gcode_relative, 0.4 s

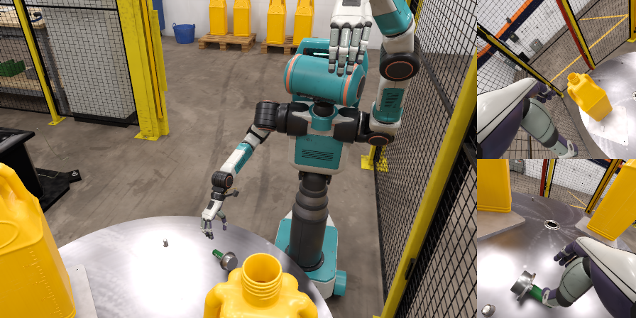R 241 -364 175, 18 30 -94, 85 -53 -1, 58, tips 15 11 122, 21 84 123, 4 84 123, -12 84 119, -28 86 105. L 494 19 1014, 0 0 -100, -100 0 0, 93, tips 15 10 122, 21 -103 119, 4 -105 123, -13 -106 119, -28 -101 98. Camera 1258 18 1249, -81 -23 -55, -27 96 -1

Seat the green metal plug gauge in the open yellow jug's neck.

T1 G91 G1 X-10.4 Y-4.6 Z-62.9 A-12.5 B7.3 C-1.7 S57.8
T2 G91 G1 X0.4 Y0.3 Z-0.4
